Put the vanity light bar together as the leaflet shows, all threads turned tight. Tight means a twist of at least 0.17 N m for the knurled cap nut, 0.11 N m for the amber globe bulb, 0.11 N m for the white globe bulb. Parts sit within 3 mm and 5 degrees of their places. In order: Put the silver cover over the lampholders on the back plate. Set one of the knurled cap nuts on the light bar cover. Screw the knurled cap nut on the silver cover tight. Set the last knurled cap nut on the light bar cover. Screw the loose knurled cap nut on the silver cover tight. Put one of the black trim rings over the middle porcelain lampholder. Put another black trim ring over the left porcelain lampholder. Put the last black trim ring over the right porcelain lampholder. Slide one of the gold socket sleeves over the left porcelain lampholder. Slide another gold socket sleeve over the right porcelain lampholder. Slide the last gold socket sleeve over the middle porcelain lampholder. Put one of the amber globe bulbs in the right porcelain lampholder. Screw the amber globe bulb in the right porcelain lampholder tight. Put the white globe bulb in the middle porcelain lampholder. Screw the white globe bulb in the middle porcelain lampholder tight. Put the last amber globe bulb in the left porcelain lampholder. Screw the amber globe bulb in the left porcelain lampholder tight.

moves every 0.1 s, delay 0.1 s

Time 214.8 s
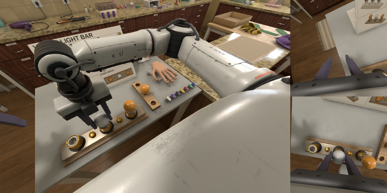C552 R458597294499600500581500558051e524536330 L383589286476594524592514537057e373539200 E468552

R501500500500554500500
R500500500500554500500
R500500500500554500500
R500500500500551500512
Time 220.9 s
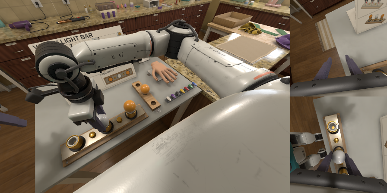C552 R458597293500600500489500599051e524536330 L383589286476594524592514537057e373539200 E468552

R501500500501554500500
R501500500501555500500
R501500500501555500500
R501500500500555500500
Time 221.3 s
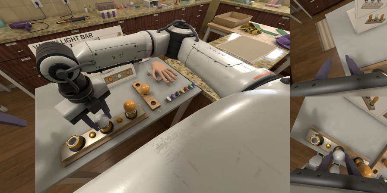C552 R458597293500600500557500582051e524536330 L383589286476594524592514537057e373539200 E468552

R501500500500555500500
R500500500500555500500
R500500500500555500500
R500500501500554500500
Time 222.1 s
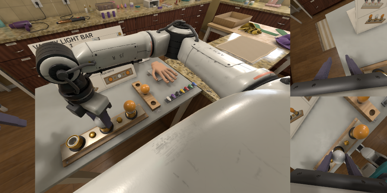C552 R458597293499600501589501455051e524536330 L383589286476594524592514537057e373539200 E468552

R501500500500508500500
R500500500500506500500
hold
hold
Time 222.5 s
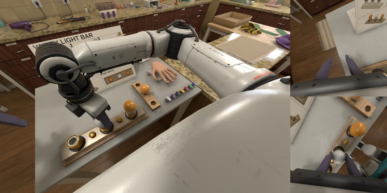C552 R458597294499600501585501447051e524537330 L383589286476594524592514537057e373539200 E468552

R501500500500502500513
hold
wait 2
R500500500
hold
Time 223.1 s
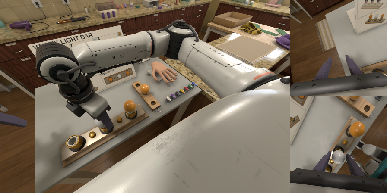C552 R458597294499600501584501446064e524537330 L383589286476594524592514537057e373539200 E468552

hold
hold
R500490500 L491500502
R500479500500499500500 L479500504
R500469501500497500500 L466500505501501500500
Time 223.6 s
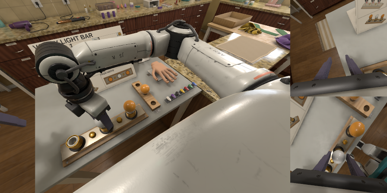C552 R458597293500600501584501445064e524536330 L383589286476594524592514537057e373539200 E468552

R501465502500494499500 L458501506
R505472507500489499500e507477501 L458500507
R509483512500484500500e516478504 L464500506
R513490515499482500500 L474499505
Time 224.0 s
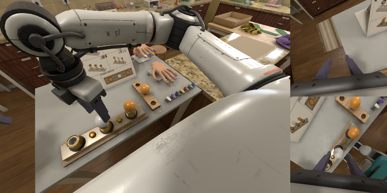C552 R459583295500600501589500454064e525527330 L365589289477594525592513536057e373539199 E468552

R514493517499482500513 L484499503
R514496518500482500500 L492500501
R514498518500483500500
R514499517500483499500 L500500500500500500500
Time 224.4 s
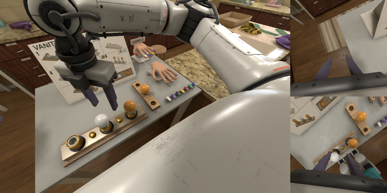C552 R465579302499600500598501480064e533525333 L357589291477594525592513536057e373539200 E468552

R514500518500482499500
R514501518500482500500
R514501518500483500500 L500500500
R514501518501483500500
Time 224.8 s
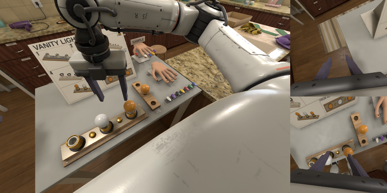C552 R472579310500600500600500507077e541527335 L357589291477594525592513536057e373539200 E468552

R514502518501482500500
R514502517500482500500e519496501
R514502518500482500500e519492500
R514502518500482500500e518497500
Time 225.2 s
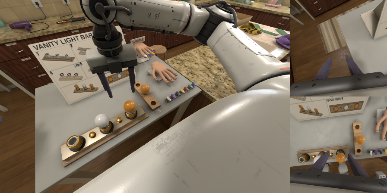C552 R478580318500600500594500534077e550527335 L357589291477594525592513536057e373539200 E468552

R514502518500483500500e517501500
R514503518500483500500
R514503517500482499500
R514503517500482499500
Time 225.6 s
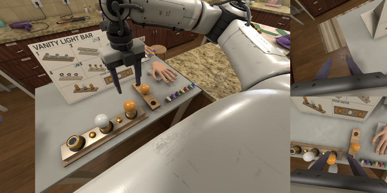C552 R483581325500600500584500555077e558527335 L357589291477594525592513536057e373539200 E468552

R514504518500482500500
R515505518500482500500
R514505517500483500500
R513505517500483500500
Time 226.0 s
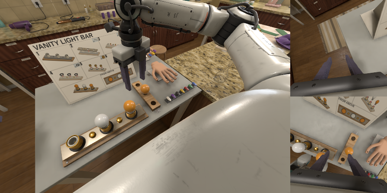C552 R490582333500600500565500576077e564530335 L357589291477594525592513536057e373539200 E468552

R513507517500482500500
R513509516500482500500
R512511515500483500500
R509512512501485500500
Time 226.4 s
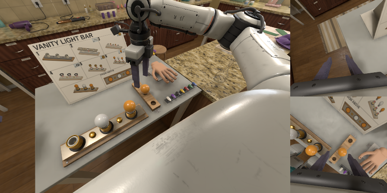C552 R496586341500600499540501592077e570532334 L357589291477594525592513536057e373539200 E468552

R506514507501487500500
R503514503500492500500
R501513501
R500508500
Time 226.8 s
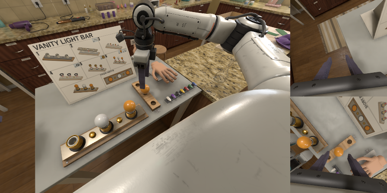C552 R499592344500600500522500598077e573535334 L357589291477594525592513536057e373539200 E468552

hold
hold
hold
hold
R500511500
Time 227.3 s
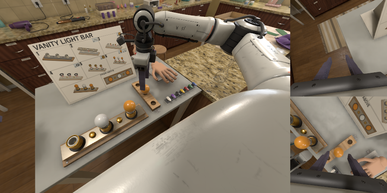C552 R499594344500600500522500598077e573535333 L357589291477594525592513536057e373539200 E468552

R500522500
R501528500
R501528499
R500522499
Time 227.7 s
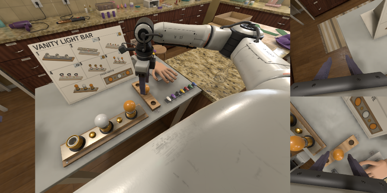C552 R500603344500600499522500598077e573539333 L357589291477594525592513536057e373539200 E468552

R500514500
R500507500
hold
hold
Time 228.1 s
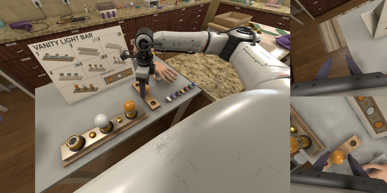C552 R500609344500600500522500598077e574541333 L357589291477594525592513536057e373539200 E468552

R500500500501500500470
hold
R500500500500500500500
hold
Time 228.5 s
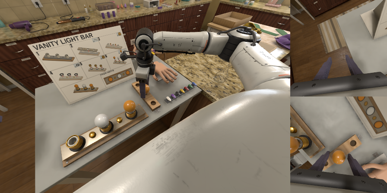C552 R500609344500600500522500598077e574541333 L357589291477594525592513536057e373539200 E468552

hold
hold
hold
hold
R500494500500500500495
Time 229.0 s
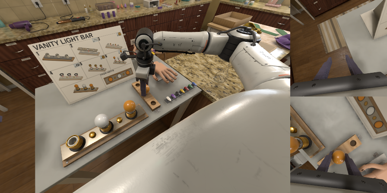C552 R500609344500600500522500598051e574541333 L357589291477594525592513536057e373539200 E468552

R500488500
R500481500
R498477499500499500500
R486473496500496500500e486487504
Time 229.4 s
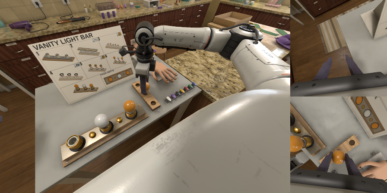C552 R499602344500600500522500598051e574540333 L357589291477594525592513536057e373539200 E468552

R472472491500493500500e471486507
R459478487500492499500e459490507
R452486484500492500500e453492505 Le500500500
R449491484500491500500
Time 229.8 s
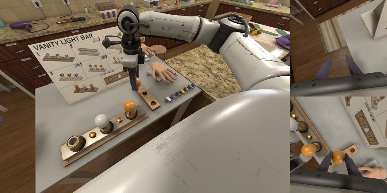C552 R486593340501600500512500599051e563535335 L357590291477594525592513536057e373539200 E468552

R449494483500491501500
R450496479500492501500
R453496475500492501500
R456496469500491501500
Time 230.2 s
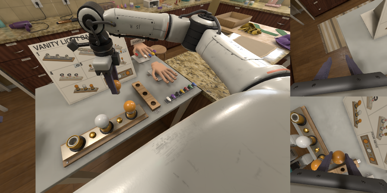C552 R463590331501600500499501600051e540533335 L357589291477594525592513536057e373539200 E468552

R460496465500491501500
R465496460500491501500
R470495456500491501500
R476495452500492501500
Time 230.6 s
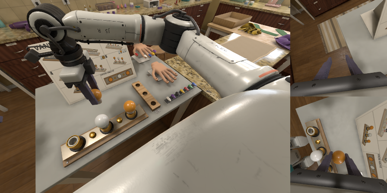C552 R447588315500600500485500599051e522531329 L357589291477594525592513536057e373539200 E468552

R480496450500492500500
R483497449500491500500
R485498449500491500500
R487500454499492501500
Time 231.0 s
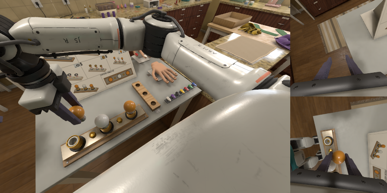C552 R438586293500600500472500596051e508530321 L357589291477594525592513536057e373539200 E468552

R488503461499494501500
R492506473499496500500
R495508485500497500500
R498505494
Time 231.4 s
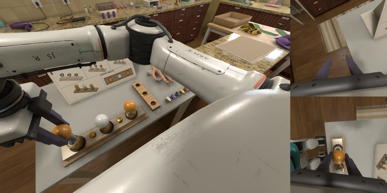C552 R433588278500600500464500593051e499530314 L357589291477594525592513536057e373539200 E468552

hold
hold
R500500500
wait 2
R500505500
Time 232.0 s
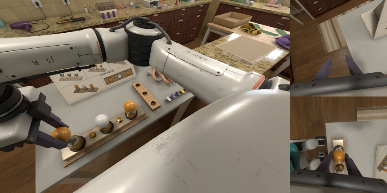C552 R433589277500600500463500593051e499530313 L357589291477594525592513536057e373539200 E468552

R500510501
R500511501
R500510500
R500509500
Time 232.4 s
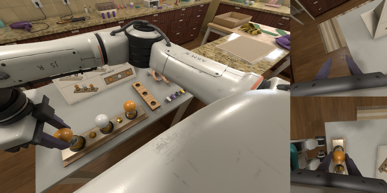C552 R433592277500600500463500593051e499532313 L357589291477594525592513536057e373539200 E468552

R500508500
hold
R500501500
hold
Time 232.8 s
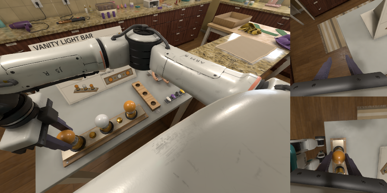C552 R433595277500600500463500593051e499534314 L357589291477594525592513536057e373539200 E468552

hold
R500501500500507500500
R500501500500518500500
R500501500501534500500
R500501500501548500500
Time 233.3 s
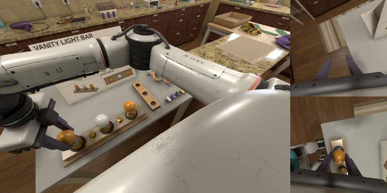C552 R433595277500600500482500598051e499534314 L357589291477594525592513536057e373539200 E468552

R500501501500554500500
R501501501500555500500
R501501500501555500500
R501501500500555499500
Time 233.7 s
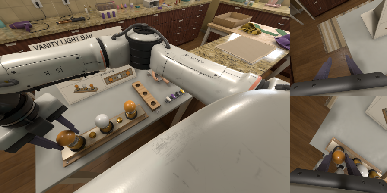C552 R433596277500600500550500587051e499533314 L357589291477594525592513536057e373539200 E468552

R501501500500554499500
R501501500500554500500
R501501500501555500500
R501501500500555499500
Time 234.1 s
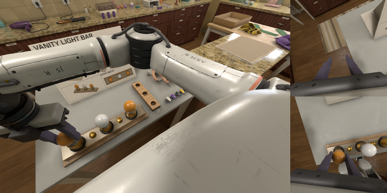C552 R433596277500600500599500511051e499533314 L357590291477594525592513536057e373539200 E468552

R501501500500555500500
R501501500500552500512
R501501500500535499500
hold
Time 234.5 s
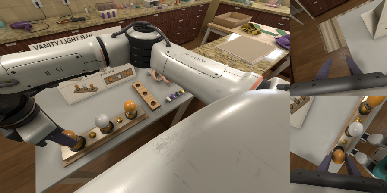C552 R433596277500600500583500444051e499532314 L357590291477594525592513536057e373539200 E468552

R501500500500483500500
R500500500500458500500
R499500500500448500500
R499500500500447499500
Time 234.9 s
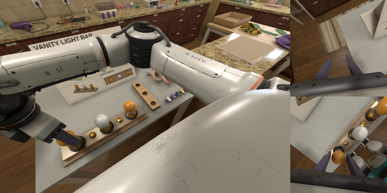C552 R433596277500600500595500469063e499532314 L357589291477594525592513536057e373539200 E468552

R499500500500446500500
R499500500499446500500
R500500500499446500500
R500500500500446500500
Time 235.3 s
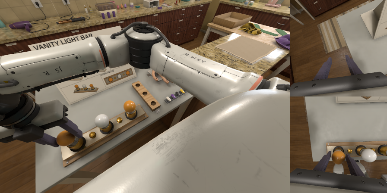C552 R433596277500600500592500539063e499532314 L357589291477594525592513536057e373539200 E468552

R500500500500446500500
R500500500500446500500
R500500499500447500500
R500500499500447500500e500505500
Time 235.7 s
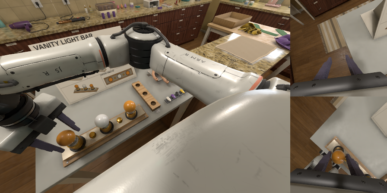C552 R433596277500600500534500594063e499532314 L357589291477594525592513536057e373539200 E468552

R500500500500446500500
R500500500500446500500
R499499500500446500500
R500500500500446500500
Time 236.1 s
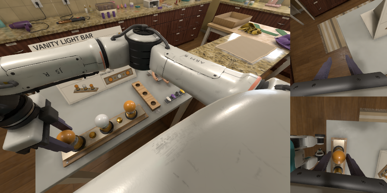C552 R433596277500600500446500584063e499533313 L357589291477594525592513536057e373539200 E468552

R500500500499446500500
R500500500499447500500
R500500500500447500500
R500500500500446500500
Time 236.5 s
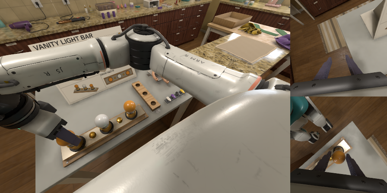C552 R433596277500600500404500528063e499533314 L357589291477594525592513536057e373539200 E468552

R500500500500446500500
R500500500500446500500
R500500501500446500500
R500500501500446500500
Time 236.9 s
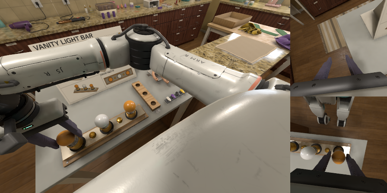C552 R433596277500600500420500440063e499533314 L357589291477594525592513536057e373539200 E468552

R500500500500446500500
R500500500500447500500
R500500500500447500500
R500500500501449500484
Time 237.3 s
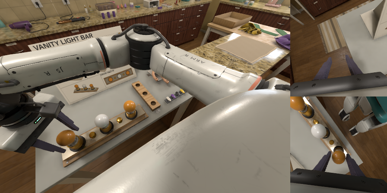C552 R433596277500600500489500401063e499533314 L357589291477594525592513536057e373539200 E468552

R500500500501465500500
R500500500500483500500
hold
hold
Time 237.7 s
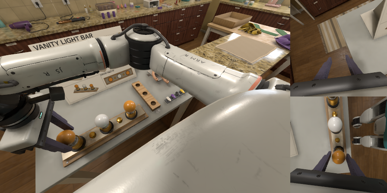C552 R433596277500600500533500406055e499533314 L357589291477594525592513536057e373539200 E468552

hold
hold
R500500500500500500495
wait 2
R500500500500523500500
R500500500500546500500
R500500500500553500500e500503500
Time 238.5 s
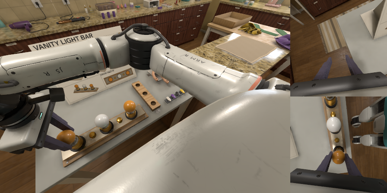C552 R433596277500600500519500402051e499533314 L357589291477594525592513536057e373539200 E468552

R500500500500553500500 Le500498499
R500500500500554500500
R500500500500554500500
R500500501500554500500
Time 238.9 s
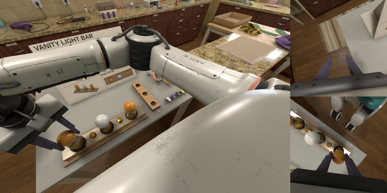C552 R433597277500600500442500419051e499534314 L357590291477594525592513536057e373539200 E468552

R500500501500554500500
R500500501500554500500
R500500501501554500500e499503499
R500500501501554500500
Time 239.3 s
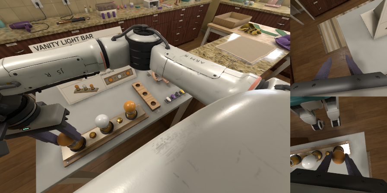C552 R433597277500600500401500487051e499534314 L357590291477594525592513536057e373539200 E468552

R500500501500554500500
R500500500500554500500
R500500500500554500500
R500500500500553500500
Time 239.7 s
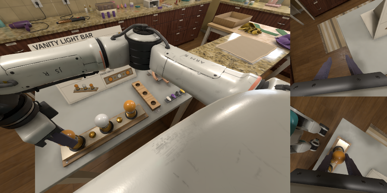C552 R433596277500600500423500564051e498533313 L357589291477594525592513536057e373539200 E468552

R500500500500553500500
R500500500500554500500
R500500500500554500500
R500500500501554500500
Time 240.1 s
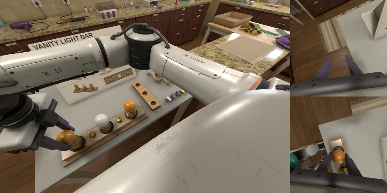C552 R433596277500600500483500599051e499533313 L357589291477594525592513536057e373539200 E468552

R500500500501554500500
R500500500501554500500
R500500500501554500500
R500500500501554500500e500504500
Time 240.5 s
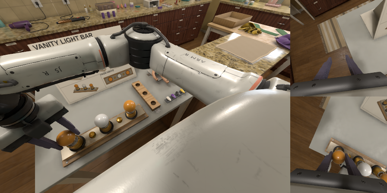C552 R433596277500600500569500572051e499532313 L357589291477594525592513536057e373539200 E468552

R500500500500554500500
R500500500500553500500
R500500500500554500500
R500500500500554500500
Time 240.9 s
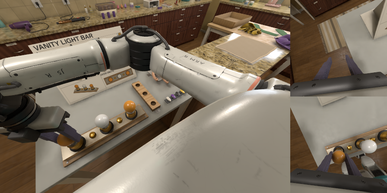C552 R433597277500600500600500499051e499534314 L357590291477594525592513536057e373539200 E468552

R500500500500551500512
R500500500500534500500
hold
R500500500500483500500
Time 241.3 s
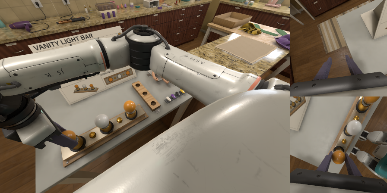C552 R433597277500600500576500435051e499534314 L357589291477594525592513536057e373539200 E468552

R500500500500459500500
R500500500500448500500
R500500500500446500500
R500500500500446500500
